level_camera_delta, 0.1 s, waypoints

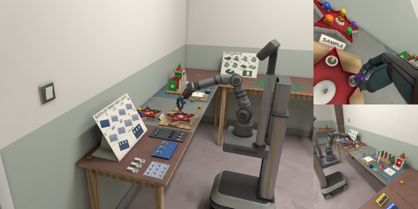R 179 772 1893, 0 100 0, -55 0 84, 17, tips 13 23 104, 21 53 105, 5 52 105. Base. Camera 1640, 0 37 93, 100 1 0

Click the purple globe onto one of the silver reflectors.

R500508501500500500486t502513497i499492497m500496498 B500500500
